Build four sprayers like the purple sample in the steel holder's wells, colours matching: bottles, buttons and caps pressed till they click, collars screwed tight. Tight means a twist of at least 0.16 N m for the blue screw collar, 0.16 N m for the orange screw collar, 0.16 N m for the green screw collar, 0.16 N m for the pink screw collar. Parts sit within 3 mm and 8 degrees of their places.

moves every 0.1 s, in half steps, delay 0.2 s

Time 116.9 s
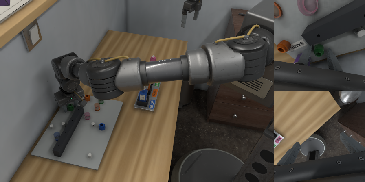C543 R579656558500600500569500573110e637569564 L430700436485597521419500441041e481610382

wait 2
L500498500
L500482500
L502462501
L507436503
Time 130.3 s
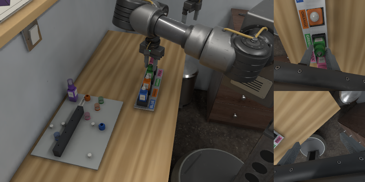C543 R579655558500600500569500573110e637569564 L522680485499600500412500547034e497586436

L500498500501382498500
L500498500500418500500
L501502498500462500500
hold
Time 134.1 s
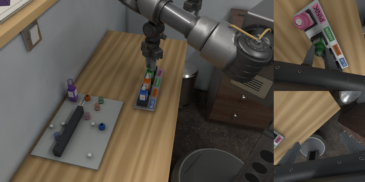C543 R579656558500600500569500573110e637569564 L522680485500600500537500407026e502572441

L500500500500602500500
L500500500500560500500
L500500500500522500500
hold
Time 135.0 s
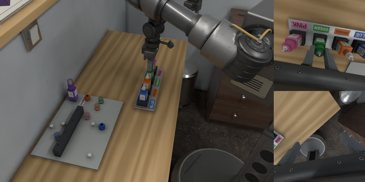C543 R579656558500600500569500573110e637569564 L522680485500600500470500405026e504570442

L501500498500496500500
L501500498500462500500
L500500500500418500500
L500500500500390500500
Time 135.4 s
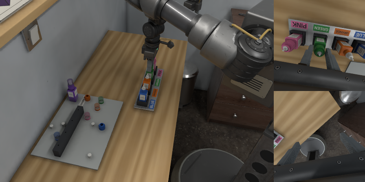C543 R579656558500600500569500573110e637569564 L522680485500600500473500404034e504570442

L500500500500382500500
L498500499500380500500
L498500499500380500500
L500500500500380500500
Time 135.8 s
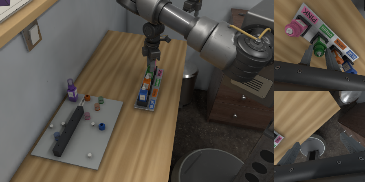C543 R579656558500600500569500573110e637569564 L522680485500600500535500406034e501574440

L501500498500380500500
L501500498500378500500
L501500498500380500500
L500500500500380500500e495520496
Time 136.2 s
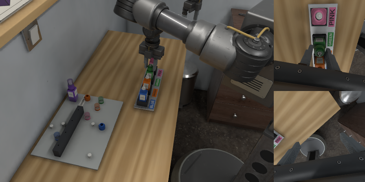C543 R579656558500600500569500573110e637569564 L522680485500600500596500473034e498581437

L500500500500380500500
L500500500500380500500
L500500500500380500500e497508497
L500500500500380500500e500498500
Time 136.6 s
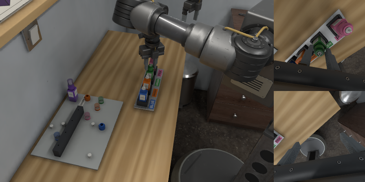C543 R579656558500600500569500573110e637569564 L522680485500600500584500553034e497586436

L502500501500380500500
L500498500500380500500e500498500
L500500500500380500500
L500500500500380500500e501490503
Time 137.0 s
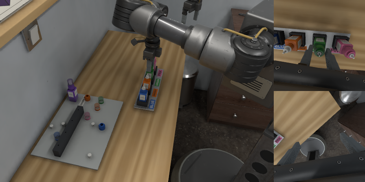C543 R579656558500600500569500573110e637569564 L522680485500600500517500598034e496586436

L501500498500380500500e503494503
L500500500500380500500
L501500498500378500500e500502500
L500500500501378498500e502496501
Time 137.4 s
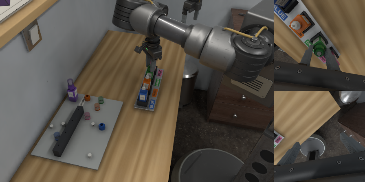C543 R579655558500600500569500573110e637569564 L522680485500600500448499585034e497585436

L500500500501380498500e500490500
L500500500500380500500e498502499
L500498500500382500500
L501500498500416500500e497512497
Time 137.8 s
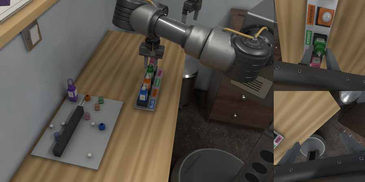C543 R579656558500600500569500573110e637569564 L522680485500600500402500518034e497586436

hold
L500500500500492500500
hold
hold
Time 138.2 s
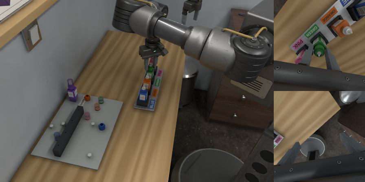C543 R579656558500600500569500573110e637569564 L522680485500600500408500461034e496587436

L500500500500500500482
hold
hold
hold
hold
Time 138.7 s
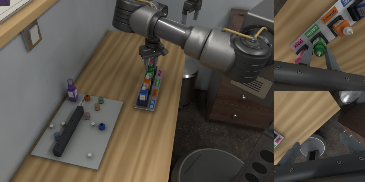C543 R579656558500600500569500573110e637569564 L522680485500600500408500461027e496587436

hold
L501500498500516500500
L501500498500556500500
L501500498500592500500
L500500500500608500500e508476507
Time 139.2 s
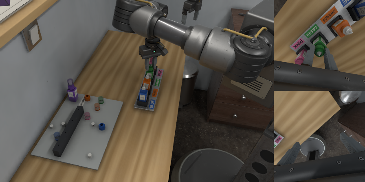C543 R579656558500600500569500573110e637569564 L522680485500600500407500464026e496587436

L500500500500612500500
L501500498500612500500
L501500498500612500500e508478507
L501500498498612499500
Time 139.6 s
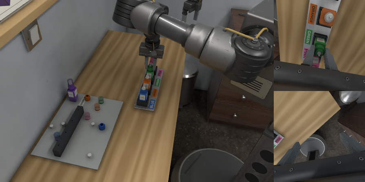C543 R579656558500600500569500573110e637569564 L522680485500600501405500532026e497583437

L501500498497612501500
L501500498497612501500e513474512
L500500500498612499500
L500500500500612500500
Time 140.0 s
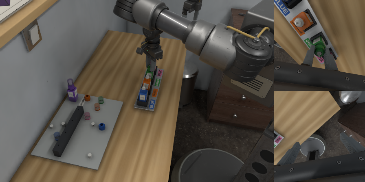C543 R579656558500600500569500573110e637569564 L522680485500600501455499589026e499579438

L501500498500612500500e513476510
L500500500499612502500
L500500500499612502500e508494507
L500500500499612502500
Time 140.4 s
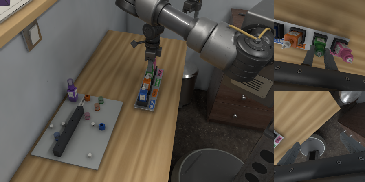C543 R579656558500600500569500573110e637569564 L522681485500600501539499592026e502573440

L500500500499612502500e498504499
L500500500499614502500
L500500500499612502500e498504499
L500500500499612502500
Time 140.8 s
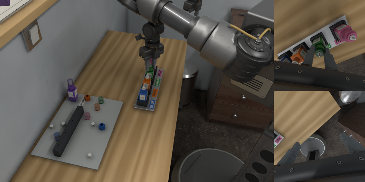C543 R579656558500600500569500573110e637569564 L522681485500600500593500538026e502573441

L500500500500612500500e500500500
L500500500500610500500e500500500
L500500500499612502500
L500500500502612501500e500500500
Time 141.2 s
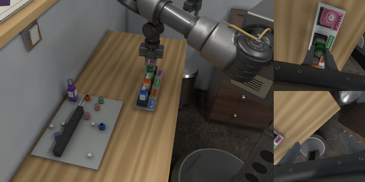C543 R579656558500600500569500573110e637569564 L522681485500600500596500471026e502573441

L500500500502608501500
L500500500502596501500e495506496
L500500500500580500500
L500500500502562501500e500502500
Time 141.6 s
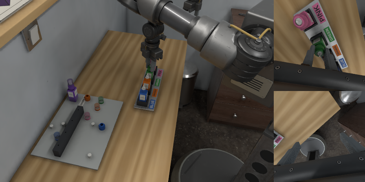C543 R579656558500600500569500573110e637569564 L522681485500600500542500409026e502573441

L500500500502544501500
hold
L500500500500508500500
hold
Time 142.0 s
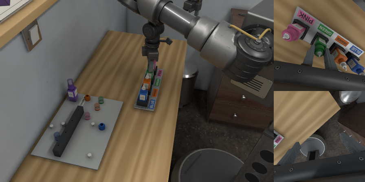C543 R579656558500600500569500573110e637569564 L522681485500600500506500400026e502573441

hold
L501500498500512500500
L501500498500520500500
L500500500500518500500
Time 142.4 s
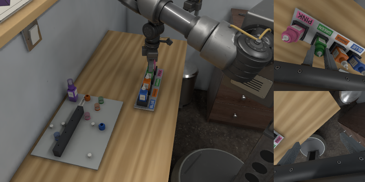C543 R579656558500600500569500573110e637569564 L522681485500600500503500400026e502572441

hold
hold
hold
L500500500500502500518
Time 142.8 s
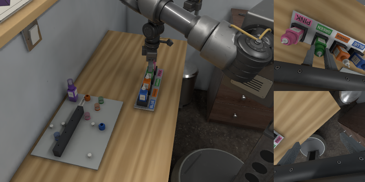C543 R579656558500600500569500573110e637569564 L522681485500600500495500400026e503572441

hold
hold
hold
hold
hold
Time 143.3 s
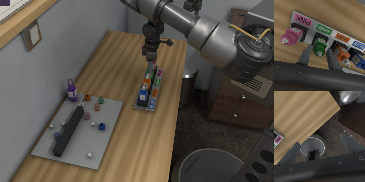C543 R579656558500600500569500573110e637569564 L522681485500600500494500400044e503572441

L501488498
L501466498
L497450497500492500500
L490446494500478500500
L475460488500460500500
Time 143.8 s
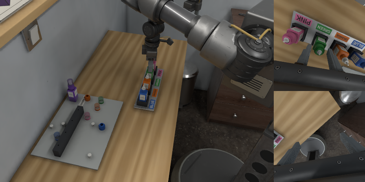C543 R579656558500600500569500573110e637569564 L522677485500600500494500400044e503568440

L460478482500442500500
L449498477500430500500
L445506476500426500500
L445510476500426500500
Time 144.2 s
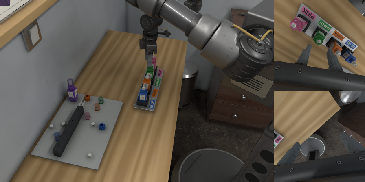C543 R579656558500600500569500573110e637569564 L518670483500600500519500402044e500565435

L447510476500426500500
L447512476500426500500
L446512474500426500500
L445514476500426500500
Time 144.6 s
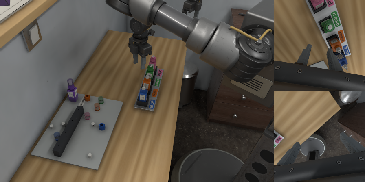C543 R579656558500600500569500573110e637569564 L507672478500600500565500424044e494569427

L446516474500424500500
L447514476500426500500
L447514476500426500500e485518472
L449514477500426500500
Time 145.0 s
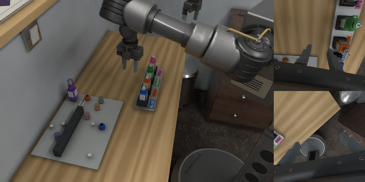C543 R579656558500600500569500573110e637569564 L496674473500600500594500467044e489574420

L447514476500426500500
L447514476500426500500
L448516475500426500500
L447514476499426502500
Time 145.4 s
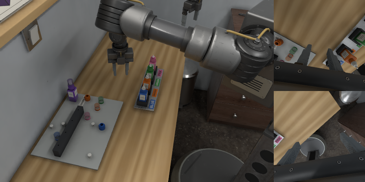C543 R579656558500600500569500573110e637569564 L485677469500600500598500518044e486578415

L448516475499426502500
L447514476500426500500
L448516475500426500500
L447514476500426500500
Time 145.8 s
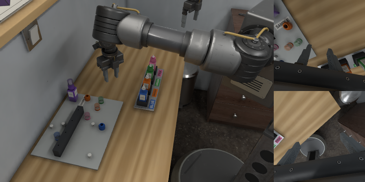C543 R579656558500600500569500573110e637569564 L475680464500600500576500565044e484584410

L447516476500426500500
L447516476499426502500
L449516477499426502500e499518497
L449518477500428500500
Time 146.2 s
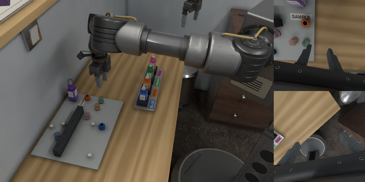C543 R579656558500600500569500573110e637569564 L464683459501600500534500594044e482589406

L449520477500428500500
L454522479500432500500
L462522482499440502500
L475520488499454502500
